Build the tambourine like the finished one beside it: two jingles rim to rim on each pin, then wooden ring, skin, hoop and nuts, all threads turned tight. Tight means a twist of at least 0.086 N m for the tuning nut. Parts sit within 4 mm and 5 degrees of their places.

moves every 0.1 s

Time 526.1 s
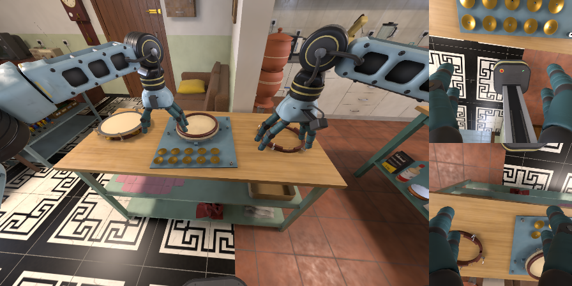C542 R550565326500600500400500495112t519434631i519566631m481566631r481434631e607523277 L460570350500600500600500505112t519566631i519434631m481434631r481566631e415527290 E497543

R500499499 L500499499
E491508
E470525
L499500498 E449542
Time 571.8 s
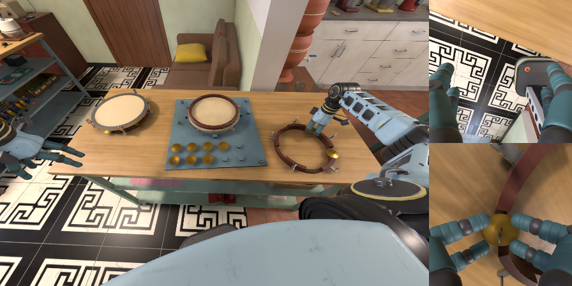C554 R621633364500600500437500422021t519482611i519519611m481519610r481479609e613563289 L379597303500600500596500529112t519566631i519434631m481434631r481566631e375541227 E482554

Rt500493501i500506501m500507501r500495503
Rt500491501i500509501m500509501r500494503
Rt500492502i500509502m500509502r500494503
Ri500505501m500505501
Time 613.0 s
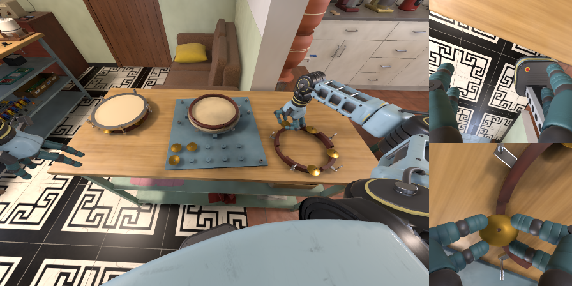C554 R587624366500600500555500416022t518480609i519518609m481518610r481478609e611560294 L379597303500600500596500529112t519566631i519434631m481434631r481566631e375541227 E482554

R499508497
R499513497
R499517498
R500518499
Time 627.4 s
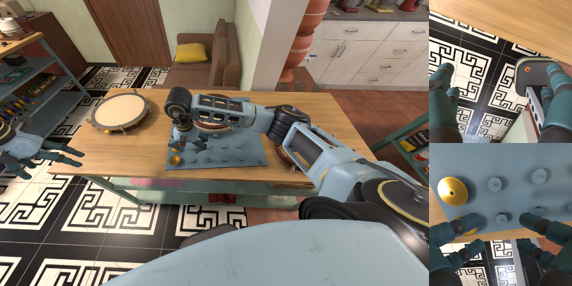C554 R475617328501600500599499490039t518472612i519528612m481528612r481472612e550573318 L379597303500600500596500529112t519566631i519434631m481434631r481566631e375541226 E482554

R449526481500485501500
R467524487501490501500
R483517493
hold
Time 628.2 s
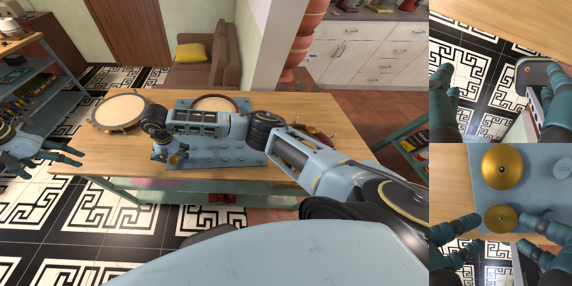C554 R461625323499600500600501504039t518472612i519528612m481528612r481472612e537574315 L379597303500600500596500529112t519566631i519434631m481434631r481566631e375541227 E482554

R502511501
R503516501
R502517501
R502513501
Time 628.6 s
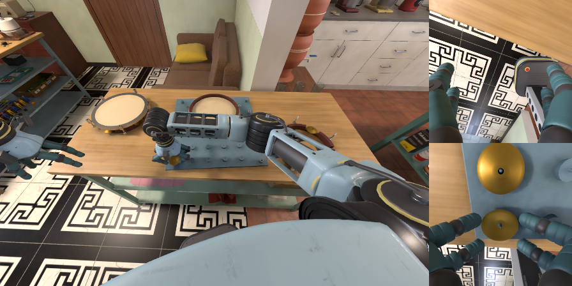C554 R461629324500600500600500504039t518472612i519528612m481528612r481472612e537576315 L379597303500600500596500529112t519566631i519434631m481434631r481566631e375541227 E482554

hold
hold
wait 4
R502499499
hold
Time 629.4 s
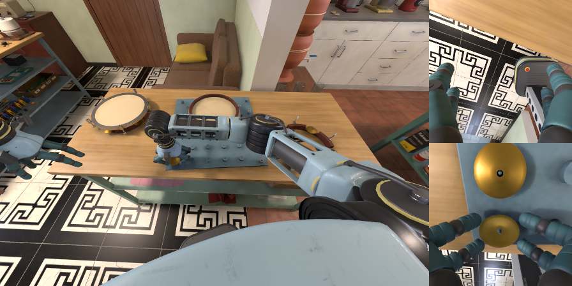C554 R461632324500600500600500504039t518472612i519528612m481528612r481472612e538577314 L379597303500600500596500529112t519566631i519434631m481434631r481566631e375541226 E482554

hold
R502499500
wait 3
Rt500503497i500497497m500497497r500503497
Rt500509497i500491497m500491497r500509497
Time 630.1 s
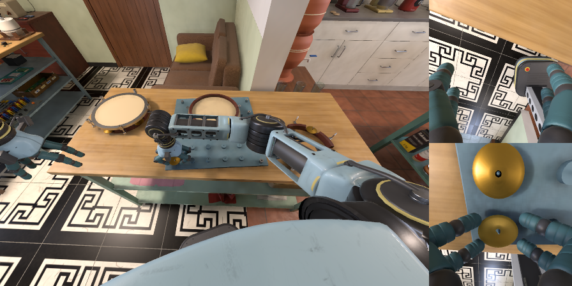C554 R461631324500600500600500504038t518473612i519527612m481528612r481473612e538576315 L379597303500600500596500529112t519566631i519434631m481434631r481566631e375541226 E482554

R501500499t500510497i500491497m500491497r500510497
Rt500510499i500491499m500490499r500510499
Rm500494499r500501499
Rt500505500i500495500m500500499
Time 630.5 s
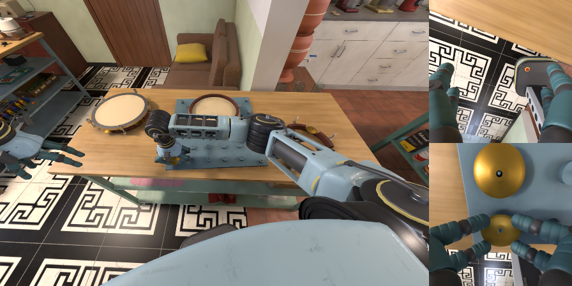C554 R461631324500600500600500504021t518482610i519519610m481520610r481481610e538576315 L379597303500600500596500529112t519566631i519434631m481434631r481566631e376541227 E482554

Rt500506499i500494499
hold
Rt500502498i500497498m500498499r500502499
Rt500504496i500494496m500494498r500505498
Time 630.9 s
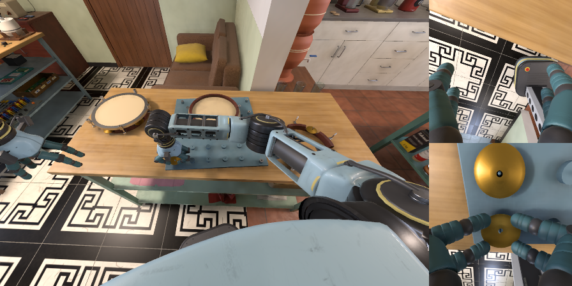C554 R461631324500600500600500504020t518482611i519519611m481521609r481480609e538576315 L379597303500600500596500529112t519566631i519434631m481434631r481566631e376541227 E482554

R503500499t500505496i500493495m500493497r500506497
R504491499
R508480500
R520465501500499500500
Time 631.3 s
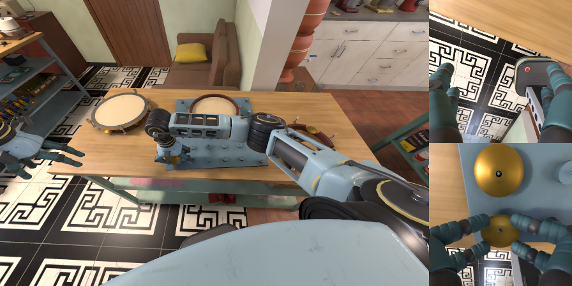C554 R462629324500600500600500504020t518482610i519518610m481520609r481480609e539576315 L379597303500600500596500529112t519566631i519434631m481434631r481566631e376541226 E482554

R535458502500497500500
R553462504499496500500
R569473506499495500500
R580485508499495500500
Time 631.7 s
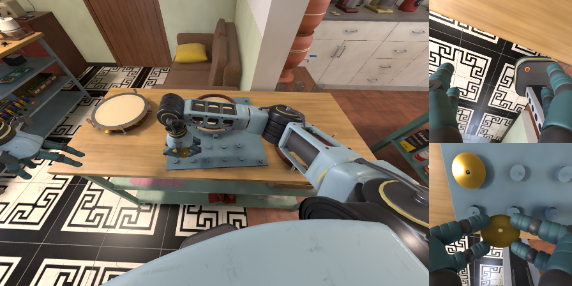C554 R476617325499600500600501508020t518482610i519518610m481520609r481480609e553572319 L379597303500600500596500529112t519566631i519434631m481434631r481566631e376541227 E482554

R587493508500495499500
R590498507499495499500
R591499507499495499500
R591500507499495499500
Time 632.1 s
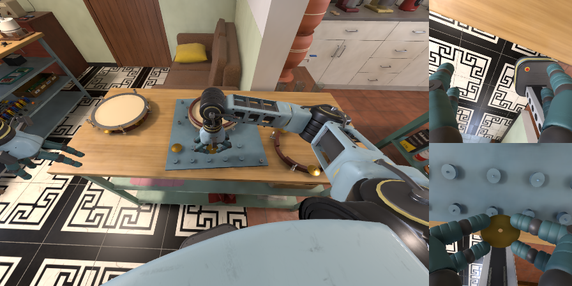C554 R503616328498600500599502513020t518482610i519518610m481520609r481480609e579570315 L379597303500600500596500529112t519566631i519434631m481434631r481566631e375541226 E482554

R591500508500495499500
R591500507500495498500
R591500507500495498500
R591500507499495499500
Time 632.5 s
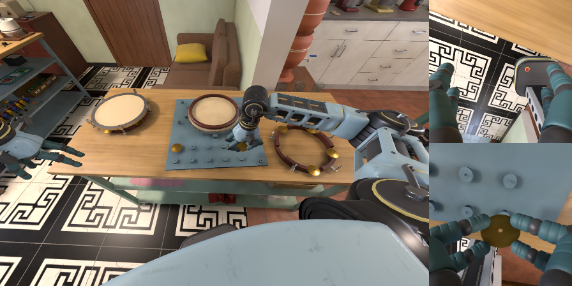C554 R532616330499600500598501519020t518482610i519518610m481520609r481480609e604563302 L379597303500600500596500529112t519566631i519434631m481434631r481566631e375541226 E482554

R590500508499495499500
R587505507500495499500
R583511507500496499500
R570520505500496499500
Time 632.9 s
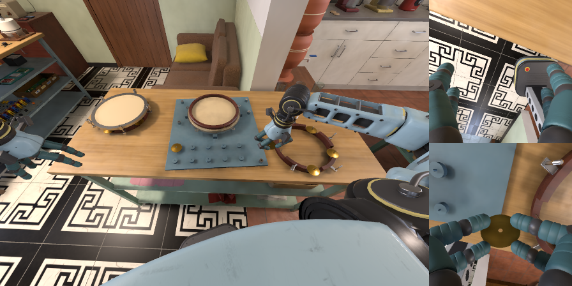C554 R560618333499600499597501524020t518482610i519518610m481520609r481480609e618551283 L379597303500600500596500529112t519566631i519434631m481434631r481566631e375541227 E482554

R555526504500497499500
R535521502
R518513501
R507504500
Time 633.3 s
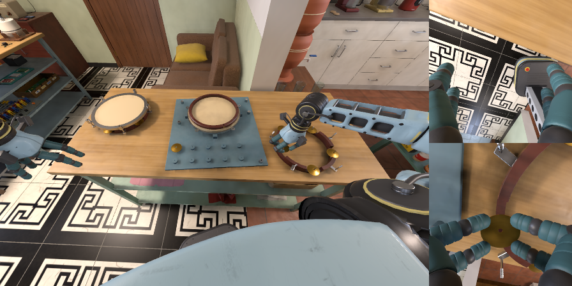C554 R574624334499600499596501527020t518482610i519518610m481520609r481480609e621547277 L379597303500600500596500529112t519566631i519434631m481434631r481566631e375541227 E482554

hold
hold
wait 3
R499500499
hold
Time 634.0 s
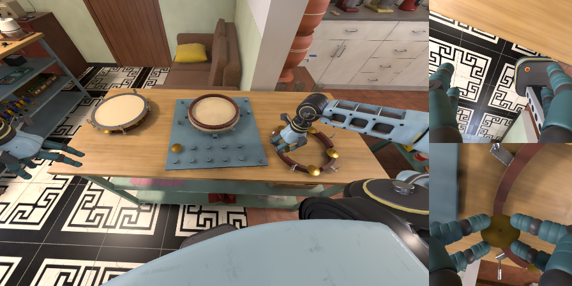C554 R575625334500600499596500527020t518482610i519518610m481520609r481480609e621547277 L379597303500600500596500529112t519566631i519434631m481434631r481566631e375541227 E482554

R499500499
hold
hold
R498503499
R497507499
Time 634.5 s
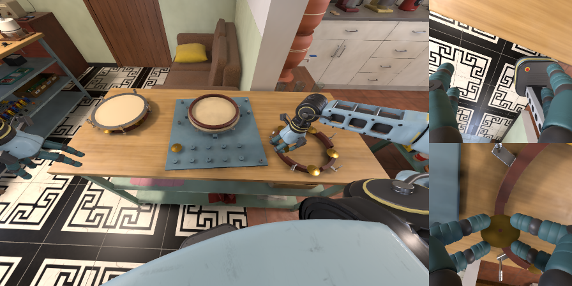C554 R574625334500600499596500527020t518482610i519518610m481520609r481480609e621547277 L379597303500600500596500529112t519566631i519434631m481434631r481566631e375541227 E482554

R498512499
R499516499
R499518499
R500517499
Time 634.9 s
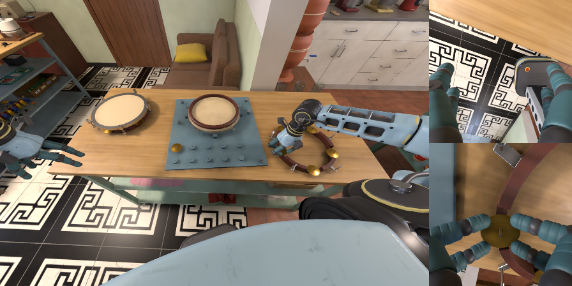C554 R574631334500600499596500527020t518482610i519518610m481520609r481480609e620549279 L379597303500600500596500529112t519566631i519434631m481434631r481566631e375541227 E482554

R500512499
hold
hold
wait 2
Rt500504498i500494497m500495498r500505498
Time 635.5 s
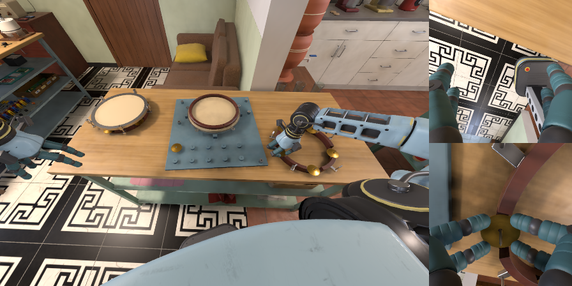C554 R574633334500600499596500527020t518482610i519518610m481520609r481480609e620550280 L379597303500600500596500529112t519566631i519434631m481434631r481566631e375541227 E482554

Rt500499500i500500499m500499500r500500501
Rt500493501i500507501m500505502r500494502
Rt500490502i500510502m500508503r500492503
R500499499t500491502i500510502r500492502
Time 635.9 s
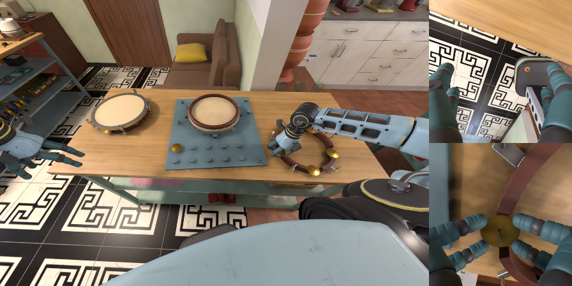C554 R574633334500600499596500527030t518476611i519523611m481523611r481476611e620550280 L379597303500600500596500529112t519566631i519434631m481434631r481566631e375541227 E482554

Ri500505501r500496501
Rt500499500
hold
R501496499
R501491499
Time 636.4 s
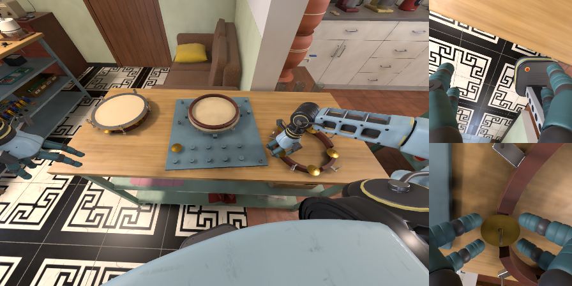C554 R574633334500600499596500527039t518472612i519527612m481528612r481473612e620550279 L379597303500600500596500529112t519566631i519434631m481434631r481566631e375541227 E482554

R498481500
R494469500
R481461501500501500500
R465460501500502500500
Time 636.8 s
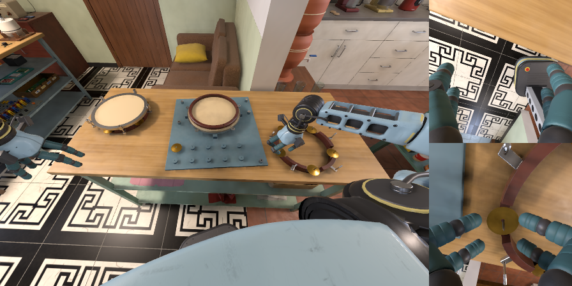C554 R572624334500600500596500527039t518473612i519527612m481528612r481473612e620548279 L379597303500600500596500529112t519566631i519434631m481434631r481566631e375541227 E482554

R446467502500503500500
R430479502500504500500
R420489503500505500500e462536555
R414495503500505500500e451535559
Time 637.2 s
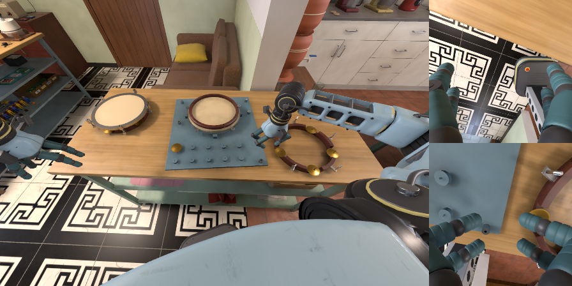C554 R552616335500600499597500523039t518473612i519527612m481528612r481473612e614557291 L379597303500600500596500529112t519566631i519434631m481434631r481566631e375541227 E482554

R412498503501505500500e442533557
R411499502501505500500
R410499502501505501500
R410499502501505501500
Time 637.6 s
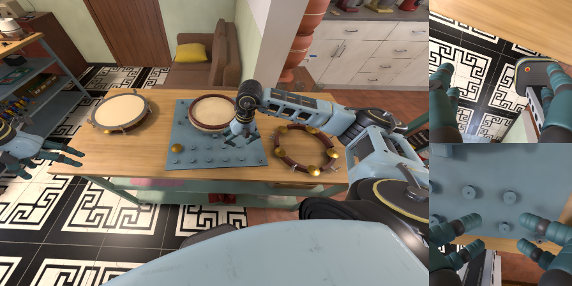C554 R527616337501600499598499517039t518473612i519527612m481528612r481473612e594567309 L379597303500600500596500529112t519566631i519434631m481434631r481566631e375541226 E482554

R410499502501504501500
R411499502501504501500
R412500502501504501500
R412501503501505501500
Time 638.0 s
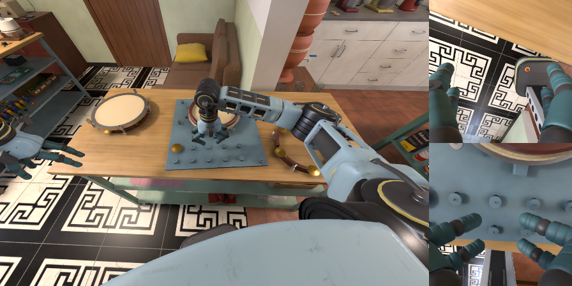C554 R494616338501600499599499512039t518473612i519527612m481528612r481473612e567571319 L379597303500600500596500529112t519566631i519434631m481434631r481566631e375541226 E482554

R416507503501505501500
R422517503501505501500
R435526502501504502500
R452529501502503502500
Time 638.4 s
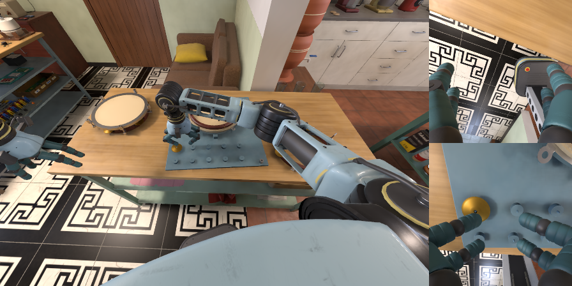C554 R468620340501600499600499506039t518473612i519527612m481528612r481473612e541570318 L379597303500600500596500529112t519566631i519434631m481434631r481566631e376541226 E482554

R470525501
R486516501
hold
R500503500
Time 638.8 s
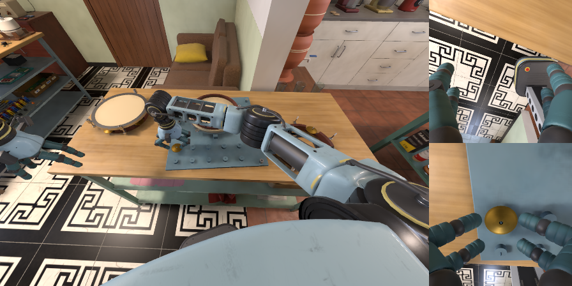C554 R460626340500600500600500505039t518473612i519527612m481528612r481473612e533571315 L379597303500600500596500529112t519566631i519434631m481434631r481566631e376541226 E482554

R501501500
hold
R501501500500501500500
R502506499
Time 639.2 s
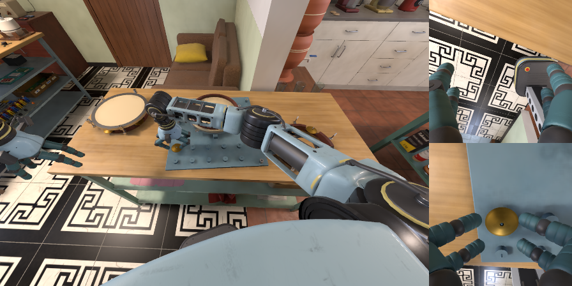C554 R460627340500600501600500505039t518473612i519527612m481528612r481473612e533571315 L379597303500600500596500529112t519566631i519434631m481434631r481566631e375541226 E482554

R503512499
R503516498
R503517498
R502513498499500501500
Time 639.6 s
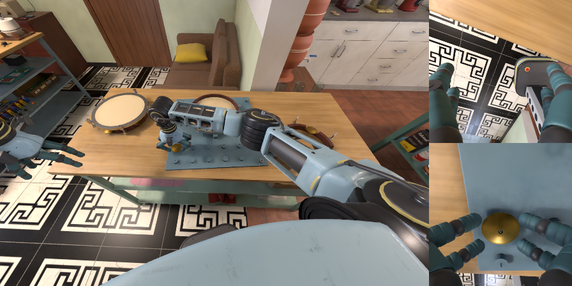C554 R461632340500600500600500504039t518473612i519527612m481528612r481473612e533573315 L379597303500600500596500529112t519566631i519434631m481434631r481566631e375541226 E482554

R502507499
hold
hold
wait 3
R502499499
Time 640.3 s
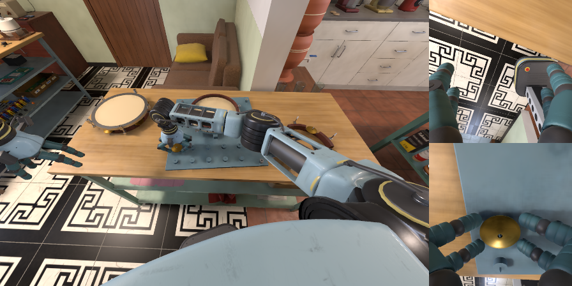C554 R461633340500600500600501504039t518473612i519527612m481528612r481473612e533573314 L379597303500600500596500529112t519566631i519434631m481434631r481566631e375541226 E482554

R503499499
hold
R502499499
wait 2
Rt500509497i500491497m500491496r500510497
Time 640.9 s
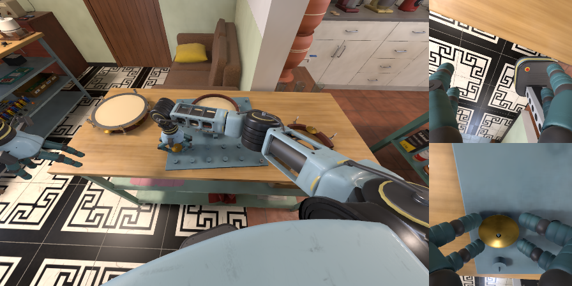C554 R461633340500600500600501504039t518473612i519527612m481528612r481473612e534573314 L379597303500600500596500529112t519566631i519434631m481434631r481566631e375541226 E482554

Rm500491496
Rt500509498i500491498m500491497r500509498
Rt500501499i500498499m500498499r500502499
Rt500502498i500496497m500497498r500503497
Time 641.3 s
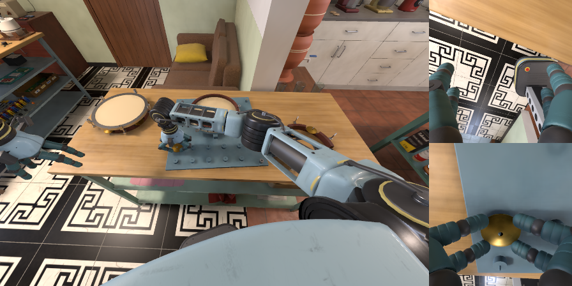C554 R461632340499600500600501504024t518481609i519520610m481520609r481480610e534573315 L379597303500600500596500529112t519566631i519434631m481434631r481566631e376541227 E482554

Ri500496497m500497498r500504497
R503496499t500503499i500495498m500496498r500505498
R505486499t500503499i500496498m500495498r500505498
R514471499500499500500
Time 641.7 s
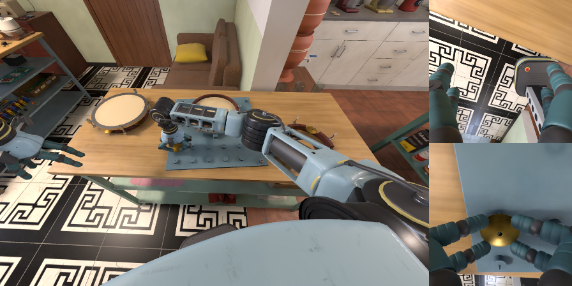C554 R461631340499600500600501504022t518480609i519518608m481519608r481480609e535573315 L379597303500600500596500529112t519566631i519434631m481434631r481566631e376541226 E482554

R527458499500498500500t500504498i500496498r500506497
R543456498500497500500
R560464497500496500500e558497512
R575476496500496499500
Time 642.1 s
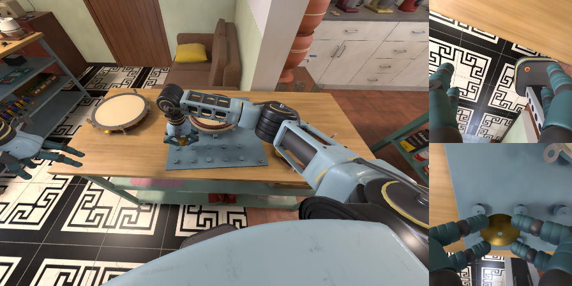C554 R470620339499600500600501506022t518481609i519519609m481519609r481481609e547570319 L379597303500600500596500529112t519566631i519434631m481434631r481566631e375541226 E482554

R584488496500495499500
R589495495499495499500
R592498495499495499500
R592499494499495499500
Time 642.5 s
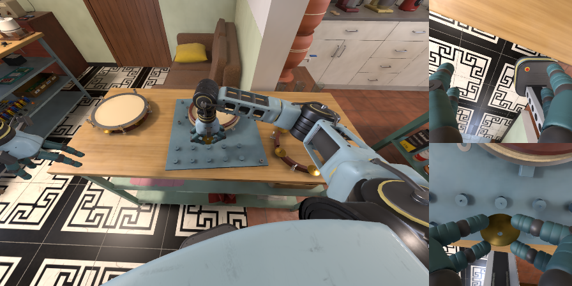C554 R499616338499600501599501512022t518481609i519519609m481519609r481481609e574570317 L379597303500600500596500529112t519566631i519434631m481434631r481566631e375541226 E482554

R592500494499495499500
R592500494499495499500
R592500495499495499500
R592499495499495499500
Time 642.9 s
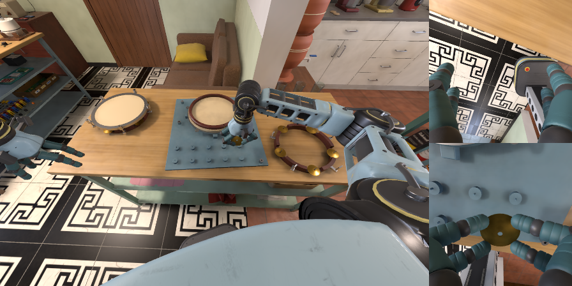C554 R528616336499600500598501518022t518481609i519519609m481519609r481481609e599565305 L379597303500600500596500529112t519566631i519434631m481434631r481566631e375541226 E482554

R591499495499495499500
R589503495499495499500
R586510495500495499500
R577519495500496499500
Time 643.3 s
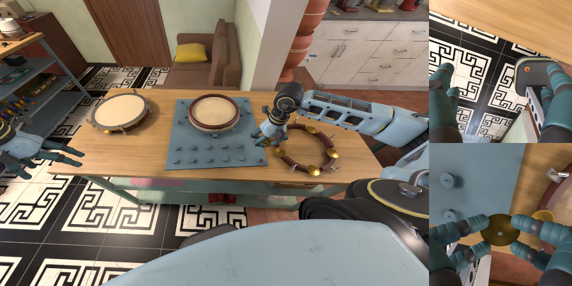C554 R553617335499600500597501522022t518481609i519519609m481519609r481481609e617554287 L379597303500600500596500529112t519566631i519434631m481434631r481566631e375541227 E482554

R564528496500496499500
R545527497500497499500
R526519498
hold
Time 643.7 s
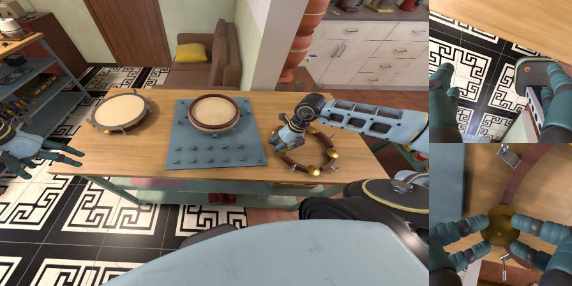C554 R574625334499600499596501527022t518481609i519519609m481519609r481481609e621547278 L379597303500600500596500529112t519566631i519434631m481434631r481566631e375541227 E482554

hold
hold
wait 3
R499499499
R498499499
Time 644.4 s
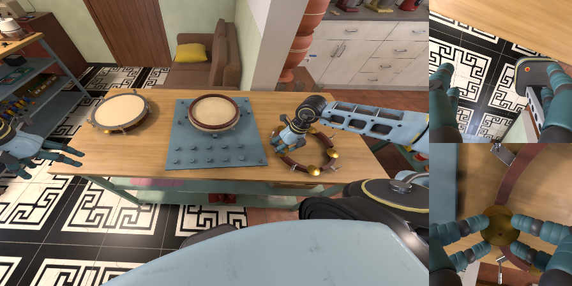C554 R575626334500600500596500527022t518481609i519519609m481519609r481481609e621547277 L379597303500600500596500529112t519566631i519434631m481434631r481566631e375541227 E482554

hold
R499500500
hold
hold
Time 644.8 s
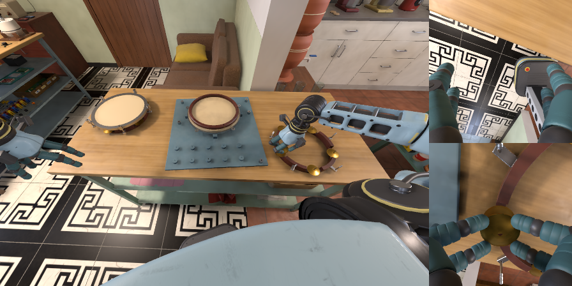C554 R574626334500600500596500527022t518481609i519519609m481519609r481481609e621547278 L379597303500600500596500529112t519566631i519434631m481434631r481566631e375541227 E482554

hold
R500505498
R499510498
R499514498
